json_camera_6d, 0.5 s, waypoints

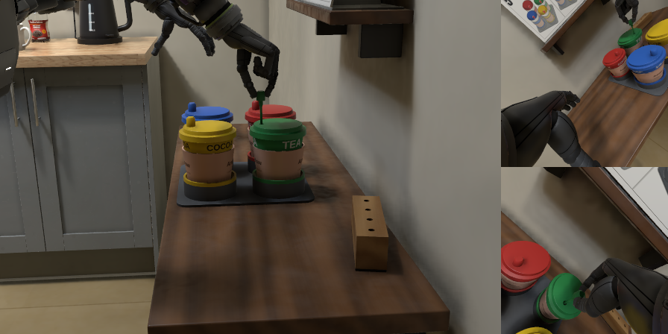R 17 -128 1029, 6 95 30, 100 -8 5, 4, tips 13 28 104, 13 50 105, 6 38 52, -8 35 47, -18 35 42. L -151 -248 1354, 2 95 30, -98 -4 18, 81, tips 13 23 96, 18 -102 96, 3 -102 97, -11 -102 95, -23 -97 78. Base. Camera 370, -1 -95 -30
{"right": {"position": [0.017, -0.128, 1.029], "rotation": [-0.074, -0.294, 0.953, 0.995, -0.079, 0.053], "gripper": 0.004, "thumb": [0.013, 0.028, 0.104], "index": [0.013, 0.050, 0.105], "middle": [0.006, 0.038, 0.052], "ring": [-0.008, 0.035, 0.047], "little": [-0.018, 0.035, 0.042]}, "left": {"position": [-0.151, -0.248, 1.354], "rotation": [-0.181, 0.300, -0.937, -0.983, -0.039, 0.177], "gripper": 0.081, "thumb": [0.013, 0.023, 0.096], "index": [0.018, -0.102, 0.096], "middle": [0.003, -0.102, 0.097], "ring": [-0.011, -0.102, 0.095], "little": [-0.023, -0.097, 0.078]}, "base": [0.000, 0.000, 0.000]}

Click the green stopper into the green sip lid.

{"right": {"position": [0.017, -0.114, 1.033], "rotation": [-0.075, -0.295, 0.952, 0.995, -0.079, 0.054], "gripper": 0.000, "thumb": [0.015, 0.043, 0.099], "index": [0.015, 0.037, 0.101], "middle": [0.006, 0.037, 0.053], "ring": [-0.009, 0.035, 0.047], "little": [-0.018, 0.035, 0.043]}, "left": {"position": [-0.151, -0.248, 1.354], "rotation": [-0.180, 0.300, -0.937, -0.983, -0.039, 0.177], "gripper": 0.081, "thumb": [0.012, 0.024, 0.095], "index": [0.018, -0.102, 0.096], "middle": [0.003, -0.103, 0.097], "ring": [-0.011, -0.102, 0.094], "little": [-0.024, -0.099, 0.077]}, "base": [0.000, 0.000, 0.000]}
